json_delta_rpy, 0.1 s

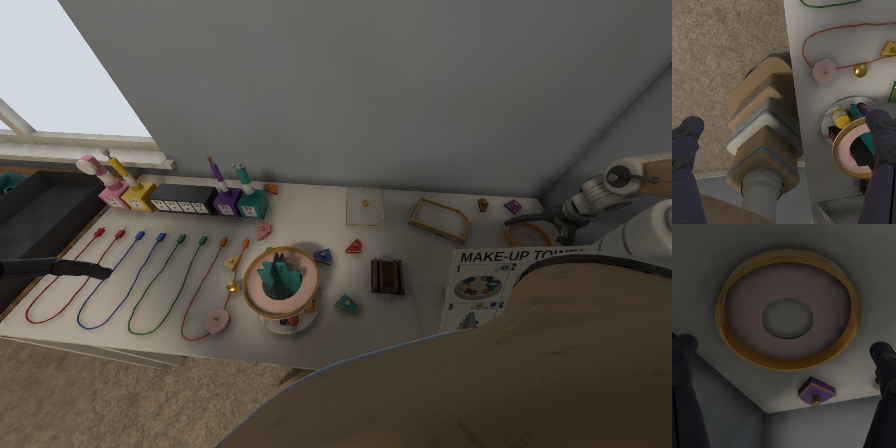R 151 -772 46, 15 -25 -96, 85 52 0, 126, tips 0 -77 144, 0 78 144. L 309 228 322, 0 0 -100, 76 -65 0, 126, tips 0 75 146, 0 -74 147. Base. Head -29 52. Camera 83 -39 610, 54 -30 -79, -48 -88 0

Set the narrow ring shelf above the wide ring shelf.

{"right": {"position": {"x": 1.1, "y": 0.1, "z": -8.2}, "grip": 0.98, "thumb": {"thumb_x": 0.0, "thumb_y": 1.2, "thumb_z": 0.9}, "index": {"index_x": 0.0, "index_y": -2.1, "index_z": 0.9}}}
